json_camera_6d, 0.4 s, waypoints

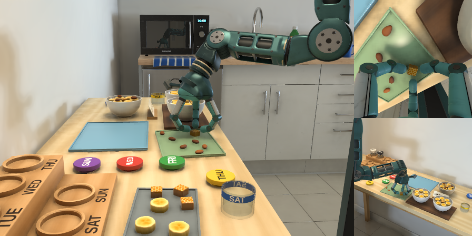R 50 36 903, 0 96 26, 90 -11 42, 32, tips 0 -24 136, 21 12 137, -21 12 136. Base. Camera 1109, 0 -96 -26
{"arm": {"position": [0.050, 0.036, 0.903], "rotation": [-0.436, -0.237, 0.868, 0.900, -0.114, 0.421], "gripper": 0.032, "thumb": [0.000, -0.024, 0.136], "index": [0.021, 0.012, 0.137], "middle": [-0.021, 0.012, 0.136]}, "base": [0.000, 0.000, 0.000]}

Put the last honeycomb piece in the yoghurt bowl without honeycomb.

{"arm": {"position": [0.050, 0.039, 0.903], "rotation": [-0.428, -0.241, 0.871, 0.904, -0.112, 0.413], "gripper": 0.022, "thumb": [0.000, -0.020, 0.136], "index": [0.017, 0.010, 0.136], "middle": [-0.017, 0.010, 0.136]}, "base": [0.000, 0.000, 0.000]}
